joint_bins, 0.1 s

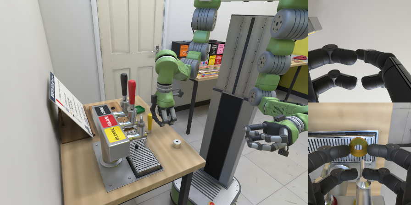R joints -18 10 47 56 120 148 64, 544 -49 204, 0 0 -100, 29 96 0, 20, tips 18 -19 131, 18 17 131, -18 11 129, -18 -10 129. L joints 40 -12 1 119 93 -78 -153, 521 280 285, 92 -36 -16, 40 85 35, 0, tips 0 0 147, 18 -11 108, -18 -11 108, -18 11 108. Torso joints 833. Base. Camera 1010 352 605, -64 -62 -45, -71 70 4

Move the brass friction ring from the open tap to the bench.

128 120 118 140 138 115 138 12 128 128 128 128 128 128 128 128 128 128 129 128 128 128 128 128 128 128 128 0 128 128 128 128 128 128 128 128 128 128 128 128 128 128 128 128
